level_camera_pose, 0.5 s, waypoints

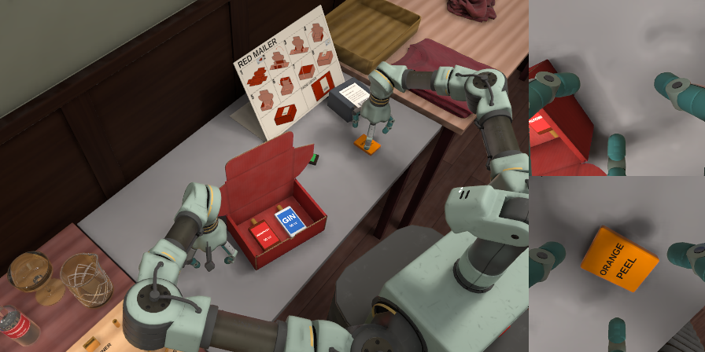R 340 1125 1000, 0 100 0, 70 1 -71, 95, tips 0 -56 146, 48 28 146, -48 28 147. L -137 1050 528, 0 100 0, -78 0 -62, 72, tips 0 44 147, 38 -22 147, -38 -22 147. Base. Camera 1185, 0 81 59, 100 0 0
R585781500500600500570501429095t500500500i500500500m500500500 L466763382500600500422500438072t500500500i500500500m500500500 B500500500

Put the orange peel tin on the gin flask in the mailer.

R585785500500600500570501429083t500504500i495498500m505497500 Li501500500m499499500
